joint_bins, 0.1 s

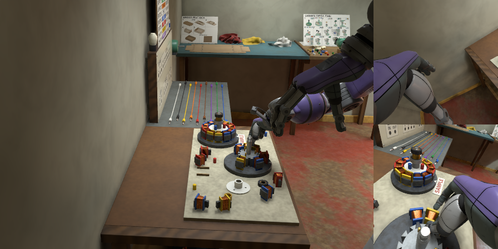R joints 19 43 -26 107 0 -100 128, 407 -379 74, 36 -4 -93, -9 -100 1, 17, tips 16 25 124, 15 68 126, 7 45 63, -10 43 56. L joints 88 65 -50 124 71 -96 51, 420 242 415, 0 0 -100, -100 0 0, 96, tips 15 12 123, 21 -106 124, 4 -106 125, -13 -107 122. Torso joints 530. Base. Camera 645 870 684, 0 -92 -39, -100 0 1

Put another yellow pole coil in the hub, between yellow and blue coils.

128 128 128 128 128 128 128 68 128 127 128 128 128 128 128 128 129 128 128 129 128 128 128 128 128 128 128 255 128 128 128 128 128 128 128 128 128 128 128 128 128 128 128 128
